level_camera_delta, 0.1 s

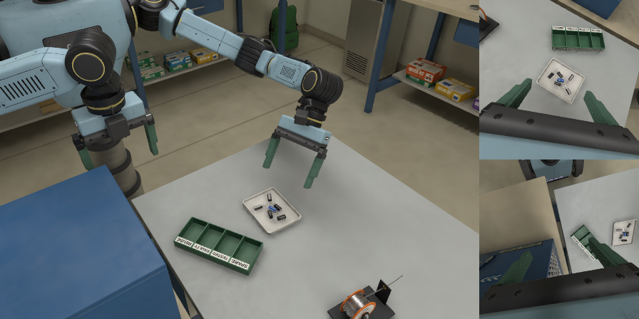R -239 453 547, 0 100 0, 83 0 55, 110. L 86 584 639, -37 82 -45, -77 0 64, 102. Camera 684, -3 64 76, 100 4 0

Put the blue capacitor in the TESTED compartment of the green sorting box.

R500500500 L486533489500500500467
